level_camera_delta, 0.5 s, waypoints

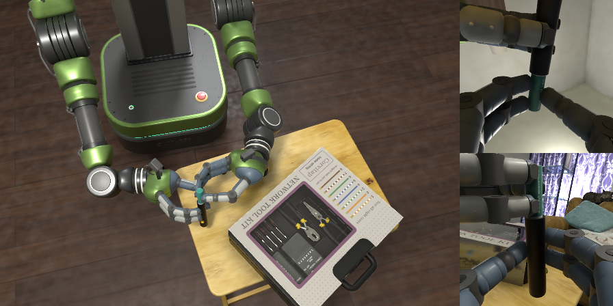R -57 858 305, 80 -19 -57, -60 -25 -76, 12, tips 0 -15 145, 12 14 145, -12 13 146. L -45 805 321, -79 -12 -61, 62 -19 -76, 7, tips 0 12 145, 12 -12 147, -12 -13 146. Camera 1573, 1 89 46, 100 -1 0

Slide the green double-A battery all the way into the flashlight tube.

R500500500500500500488t500528485i500477489m500478490 L500503500500500500493t500482491i500519491m500517492
